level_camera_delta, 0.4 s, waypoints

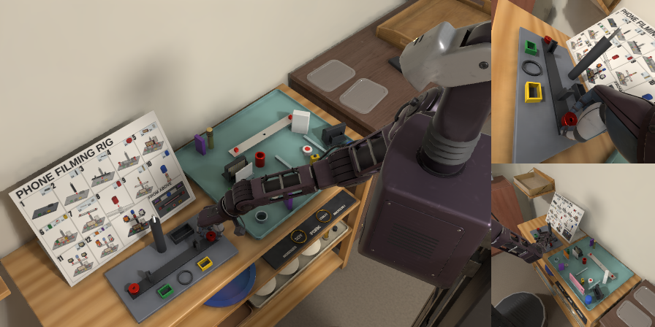R -106 1147 725, 0 100 -1, -100 0 10, 13, tips 13 21 105, 13 56 106, 6 37 59, -8 34 53, -18 34 47. Base. Camera 1184, -1 76 65, 100 1 0

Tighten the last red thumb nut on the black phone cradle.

R500500499500500500504t492498499i508503499m500500499r500500500l500500500
